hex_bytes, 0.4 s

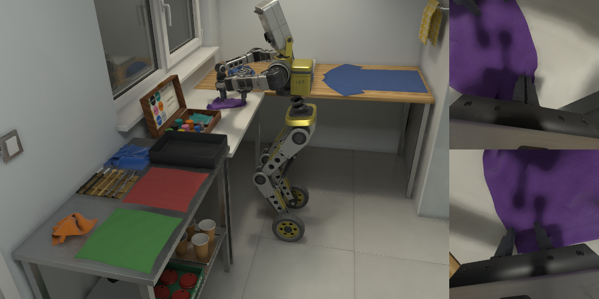R -55 943 2475, 5 100 -2, -34 0 -94, 39. L 77 944 2425, -11 98 16, 82 0 57, 2. Base. Camera 959, -3 48 88, 100 5 0

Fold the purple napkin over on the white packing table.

7BC8008358027FA7F3A41800800800800800800FBA800800800
